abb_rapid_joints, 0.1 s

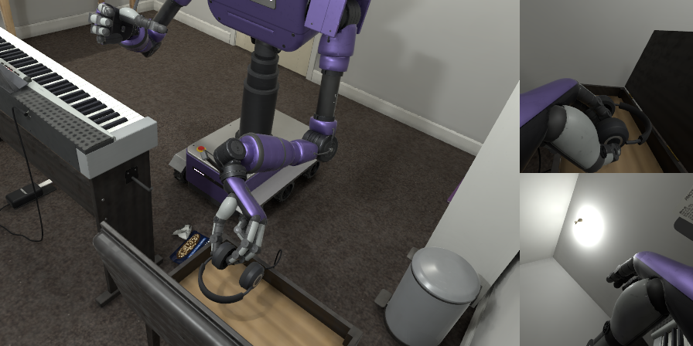R joints 23 32 -21 133 55 -13 67, 653 -82 996, 9 98 17, 92 -15 35, 168, tips 26 -18 216, 37 182 218, 7 183 219, -22 184 213, -49 181 180. L joints 21 13 -13 103 138 82 -59, 847 536 522, 73 15 -67, 11 -99 -10, 34, tips 27 -51 217, 41 -112 219, 10 -111 218, -17 -75 98, -39 -73 89. Torso joints 221. Camera 1511 1042 1525, -65 -42 -63, -62 77 12
T_ROB_R: MoveAbsJ [22.5,32.4,-20.7,133.4,54.9,-13.1,67.3], vmax, fine, tool0;
T_ROB_R: g_MoveTo 168.0;
T_ROB_R: Set_thumb [26.2,-18.5,216.2];
T_ROB_R: Set_index [36.9,182.3,218.3];
T_ROB_R: Set_middle [6.9,183.1,219.3];
T_ROB_R: Set_ring [-21.9,183.8,212.8];
T_ROB_R: Set_little [-49.1,180.7,180.0];
T_ROB_L: MoveAbsJ [21.4,12.6,-12.8,103.3,137.9,82.4,-59.0], vmax, fine, tool0;
T_ROB_L: g_MoveTo 34.4;
T_ROB_L: Set_thumb [26.9,-50.7,216.6];
T_ROB_L: Set_index [40.6,-111.7,218.8];
T_ROB_L: Set_middle [10.4,-110.8,218.1];
T_ROB_L: Set_ring [-17.3,-74.9,97.8];
T_ROB_L: Set_little [-38.6,-72.9,88.7];
Set_torso [220.9];

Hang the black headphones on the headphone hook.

T_ROB_R: MoveAbsJ [22.4,32.1,-20.4,133.5,54.7,-13.6,67.4], vmax, fine, tool0;
T_ROB_L: MoveAbsJ [15.5,13.2,-15.1,109.9,132.7,78.7,-50.6], vmax, fine, tool0;
T_ROB_L: g_MoveTo 19.8;
T_ROB_L: Set_thumb [28.5,-75.7,209.4];
T_ROB_L: Set_index [39.1,-99.0,215.3];
T_ROB_L: Set_middle [10.0,-97.9,213.1];
T_ROB_L: Set_ring [-17.5,-75.4,97.3];
T_ROB_L: Set_little [-37.5,-72.2,89.6];
